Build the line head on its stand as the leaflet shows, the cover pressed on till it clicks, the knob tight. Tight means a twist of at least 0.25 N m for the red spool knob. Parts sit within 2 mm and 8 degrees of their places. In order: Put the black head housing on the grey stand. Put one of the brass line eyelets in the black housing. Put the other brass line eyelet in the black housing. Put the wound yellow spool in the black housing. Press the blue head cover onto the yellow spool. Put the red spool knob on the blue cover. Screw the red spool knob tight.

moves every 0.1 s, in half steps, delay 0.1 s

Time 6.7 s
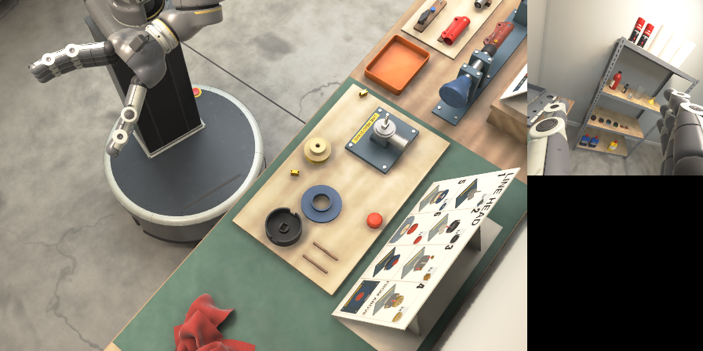C563 R408737404428512432434462564153t500408676i530590678m500590678r470590678e492744543

hold
Ri500503499r500503499
Ri500513494r500513494
Ri500520490r500520490
Ri500528482r500528482
Ri500522485r500522485
Ri500515489r500515489
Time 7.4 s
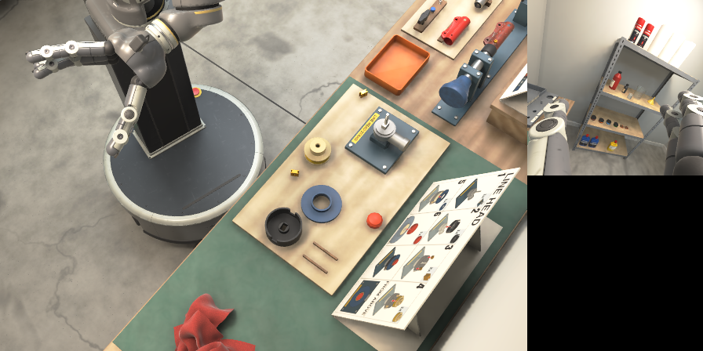C563 R408737404428512432434462564153t500407676i530613666m500590678r470613666e492744543

Ri500508494r500508494
hold
hold
R500494500
R500480500e500482500
R500464500e500464500
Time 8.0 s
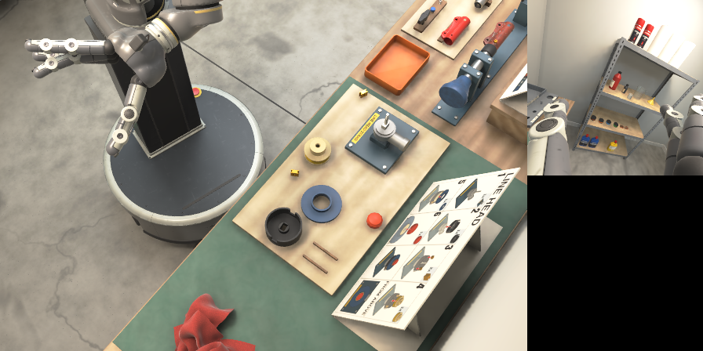C563 R408736404428512432434462564153t500407676i530624658m500590678r470624658e492744543

R498454500e498454500
R498452500e498454500
R500456500e500458500
R500466500e502462500
R500482500e504474499
